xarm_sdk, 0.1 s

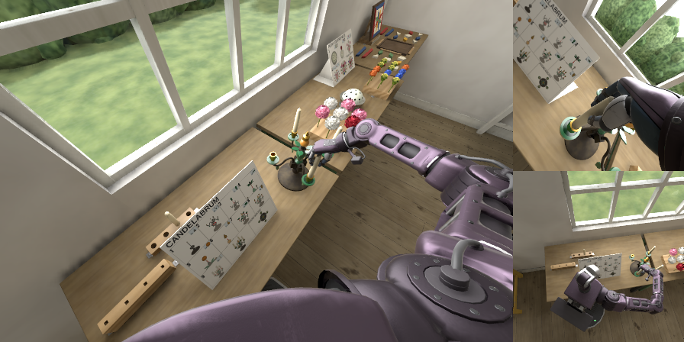R 481 -308 296, -2 6 -100, 55 84 4, 13, tips 12 25 105, 19 51 106, 3 50 105, -8 34 56, -18 33 50. Base. Camera 122 -17 832, 56 -11 -82, -19 -98 0
arm.set_servo_cartesian([481.5, -307.8, 296.0, 177.7, -2.6, 146.9])
arm.set_gripper_position(137)
arm.move_thumb(12.0, 25.3, 104.7)
arm.move_index(18.9, 51.3, 106.1)
arm.move_middle(3.4, 50.4, 105.2)
arm.move_ring(-8.1, 34.0, 55.7)
arm.move_little(-17.6, 33.2, 50.1)
base.move(0.0, 0.0, 0.0)

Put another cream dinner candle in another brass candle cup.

arm.set_servo_cartesian([482.3, -308.1, 290.5, 177.7, -2.6, 146.9])
arm.set_gripper_position(2)
arm.move_thumb(12.4, 42.3, 99.2)
arm.move_index(18.0, 44.1, 103.3)
arm.move_middle(3.9, 43.2, 101.9)
arm.move_ring(-8.2, 34.0, 56.0)
arm.move_little(-17.4, 33.3, 50.2)
